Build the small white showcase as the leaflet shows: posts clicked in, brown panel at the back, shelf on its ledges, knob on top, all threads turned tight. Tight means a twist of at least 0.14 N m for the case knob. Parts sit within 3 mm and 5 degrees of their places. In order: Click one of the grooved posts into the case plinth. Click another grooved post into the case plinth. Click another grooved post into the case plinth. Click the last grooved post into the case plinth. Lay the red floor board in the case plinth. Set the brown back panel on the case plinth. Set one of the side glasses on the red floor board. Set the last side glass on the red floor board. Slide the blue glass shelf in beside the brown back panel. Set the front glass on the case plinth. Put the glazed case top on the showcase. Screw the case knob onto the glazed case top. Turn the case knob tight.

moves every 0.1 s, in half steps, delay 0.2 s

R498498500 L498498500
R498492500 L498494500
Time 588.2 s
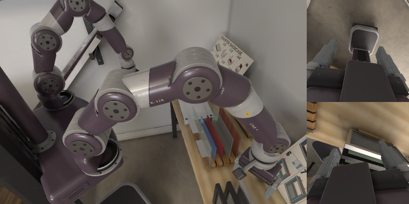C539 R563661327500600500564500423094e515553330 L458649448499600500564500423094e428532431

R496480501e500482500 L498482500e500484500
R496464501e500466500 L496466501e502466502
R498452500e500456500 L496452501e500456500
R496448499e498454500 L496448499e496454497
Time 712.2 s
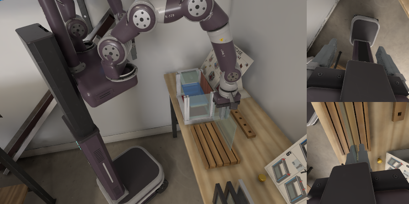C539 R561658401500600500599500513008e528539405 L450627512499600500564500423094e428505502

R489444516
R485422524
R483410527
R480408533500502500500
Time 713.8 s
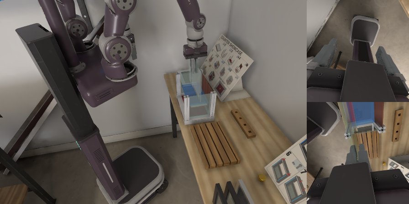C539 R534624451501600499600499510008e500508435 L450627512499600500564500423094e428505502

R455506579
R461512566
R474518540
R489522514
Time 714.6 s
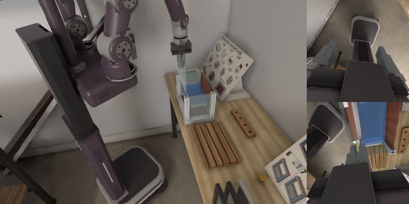C539 R523629471501600500600499510008e496512448 L450627512499600500564500423094e428505502

hold
hold
R498500498
R498504498
R498506500500502500500
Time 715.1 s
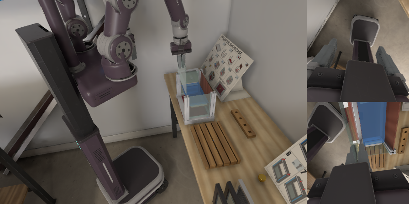C539 R523630471501600500600499510008e496512448 L450627512499600500564500423094e428505502

R496506499
R496506499
R498506500
R498504500
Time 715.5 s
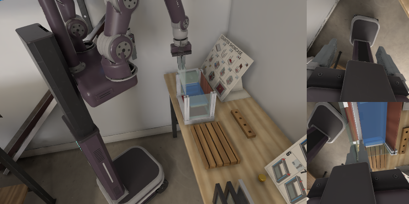C539 R523632471501600500600499509008e497513449 L450627512499600500564500423094e428505502

R498502498
R498500498
hold
hold
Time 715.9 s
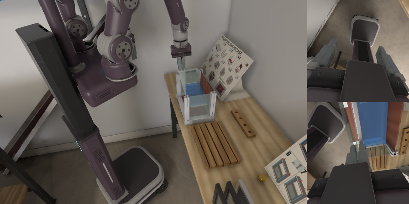C539 R523633471501600500600499509008e498514450 L450627512499600500564500423094e428505502

R498508500
R498522500
R498540500
R498556500
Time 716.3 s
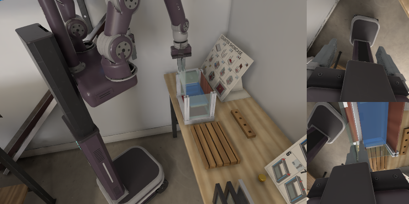C539 R523636471501600500600499509008e499517451 L450627512499600500564500423094e428505502

R498564500
R496564497
R496564497
R496566497
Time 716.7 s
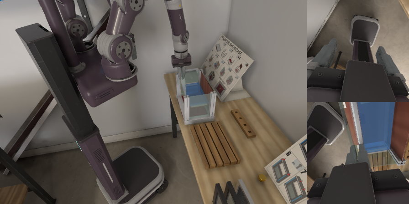C539 R523651471501600500600500509008e505528456 L450627512499600500564500423094e428505502

R498564500
R498558500
R498544500
R498530500
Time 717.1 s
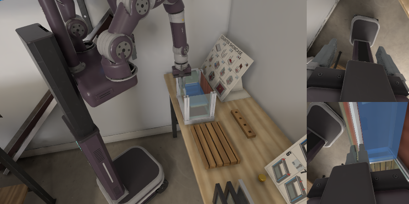C539 R523666471500600500600500509008e510541460 L450627512499600500564500423094e427505502

R496518499
R496512499
hold
R498498498
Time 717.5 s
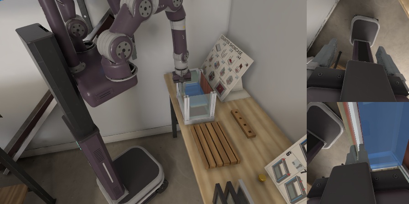C539 R523672471501600500600499509008e511546461 L450627512499600500564500423094e427505502

hold
hold
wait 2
R498498500500500500512
hold
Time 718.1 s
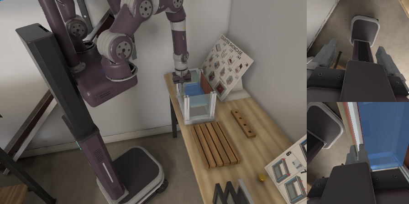C539 R523672471501600500600499509008e512546461 L450627512499600500564500423094e427505502

hold
hold
R498492500
R498478500
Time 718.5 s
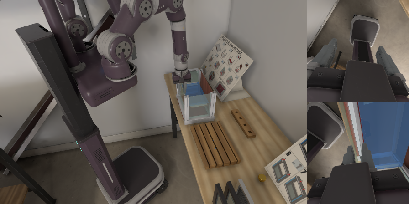C539 R523672471501600500600499509020e512546461 L450627512499600500564500423094e428505502

R498456498
R498436498
R498424500
R498420500
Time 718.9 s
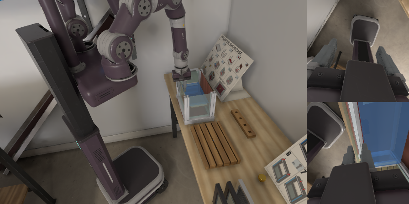C539 R523665471501600500600499509020e509538459 L450628512499600500564500423094e428505502

R505422495
R514428482
R527446462
R542472439
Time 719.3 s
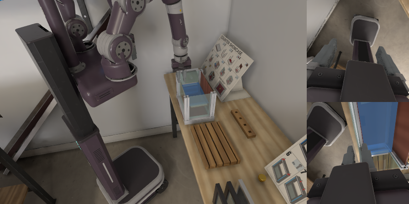C539 R524648470501600500600499509020e504524453 L450628512499600499564500423094e428505502

R553490425
R558498421
R558500421
R558498421
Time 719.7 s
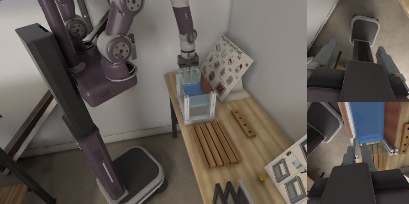C539 R534642457500600501600500509020e510521441 L450627512499600499564500423094e428505502

R556498421
R553498423
R545500435
R533500455
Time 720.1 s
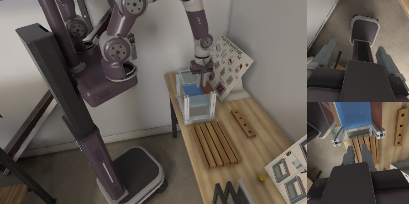C539 R548642437500600501600500509020e517523429 L450627512499600500564500423094e428505502

R517498475
R506498489
hold
hold
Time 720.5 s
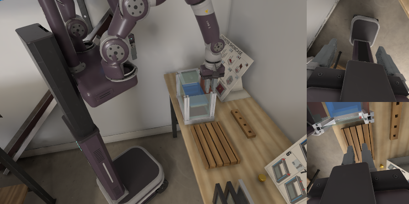C539 R553643431500600500600500509020e519524425 L451627512499600500564500423094e428505502

B501500499
B508497490
B520492473
B532487457
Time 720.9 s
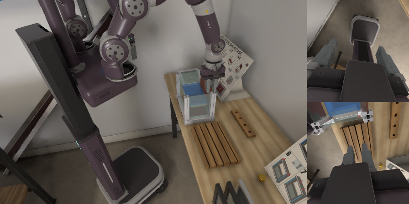C539 R553642430501600500600499508020e520525424 L451627512499600500563500423094e430505502

B540484446
B544482441
B542482444
B535486454
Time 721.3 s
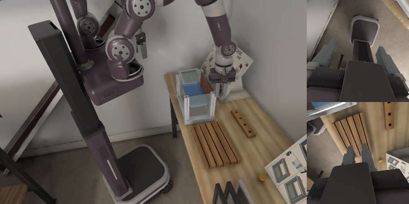C539 R566642416501600500600499494020e533525413 L476628511499600500552500415094e456505504

B524491468
B509496487
R487492504
hold
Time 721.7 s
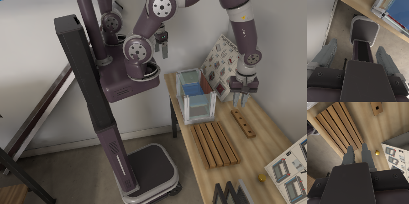C539 R576643401500600500598500482020e541524405 L499628507498600500541501409094e473505503

hold
hold
hold
hold
